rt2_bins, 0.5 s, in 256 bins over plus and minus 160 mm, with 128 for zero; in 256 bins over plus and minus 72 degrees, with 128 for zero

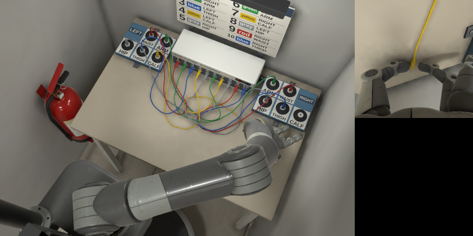R 570 -334 9, 14 -31 -94, 95 -23 21, 19, tips 0 -22 158, 30 125 157, 0 20 161, -30 125 157. Base. Camera 61 -271 1470, 29 21 -93, 52 -85 -3

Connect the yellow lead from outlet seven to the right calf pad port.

0 128 128 130 103 137 115 255 128 136 124 128 121 133 128 116 123 128 122 133 128 128 128
